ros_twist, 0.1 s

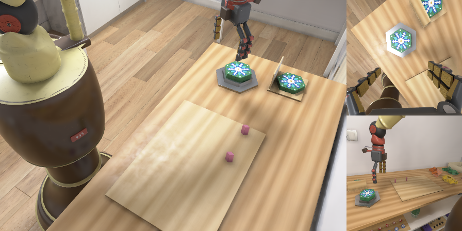R 385 546 181, 0 0 -100, 96 -27 0, 132. Camera 855 -209 773, -47 48 -74, 71 70 1

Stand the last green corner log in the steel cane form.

finished: true
